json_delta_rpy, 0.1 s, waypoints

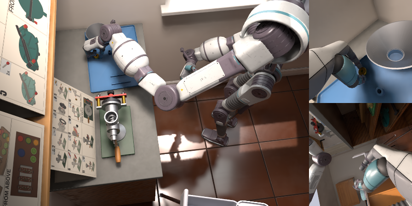R 286 129 762, -60 42 68, 13 89 -43, 20, tips 21 30 153, 22 87 155, 8 54 93. L 802 350 891, -1 0 -100, -87 -49 1, 10, tips 21 -36 153, 23 -79 155, 9 -54 85. Base. Camera 56 1025 2225, 21 -39 -90, -87 -49 0

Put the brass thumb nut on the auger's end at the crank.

{"right": {"position": {"x": -0.1, "y": -0.6, "z": -0.1}, "rotation": {"roll": -0.6, "pitch": 0.2, "yaw": -0.6}, "thumb": {"thumb_x": -1.3, "thumb_y": 0.0, "thumb_z": 0.0}, "index": {"index_x": -0.6, "index_y": 0.0, "index_z": -0.3}, "middle": {"middle_x": -0.3, "middle_y": 0.3, "middle_z": -0.2}}, "left": {"position": {"x": -13.6, "y": 3.9, "z": 50.0}, "rotation": {"roll": -0.5, "pitch": -0.1, "yaw": -0.2}, "grip": 0.00, "thumb": {"thumb_x": 2.0, "thumb_y": -6.4, "thumb_z": -1.0}, "index": {"index_x": 1.0, "index_y": 7.1, "index_z": -1.5}, "middle": {"middle_x": 0.0, "middle_y": -1.2, "middle_z": -5.0}}, "base": {"forward": 0.1, "left": 0.0, "turn_left": 0.0}}
